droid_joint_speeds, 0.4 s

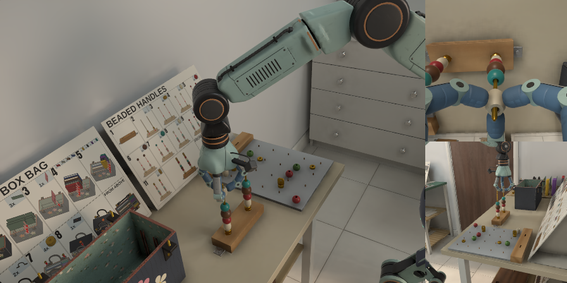R joints -24 37 74 -4 62 -17, 530 242 967, -1 -1 -100, 73 68 -1, 16, tips 0 -17 132, 14 8 132, -13 7 132. Torso joints 271. Base. Camera 231 906 1610, 35 -75 -56, -93 -36 -10

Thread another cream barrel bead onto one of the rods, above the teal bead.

[0.01, 0.08, 0.04, 0.00, -0.12, 0.00, 0.99, 0.000, 0.000, 0.000, 0.000, 0.000, 0.000, 0.000, 0.000, 0.000, 0.000, 0.000, 0.000, 0.000]
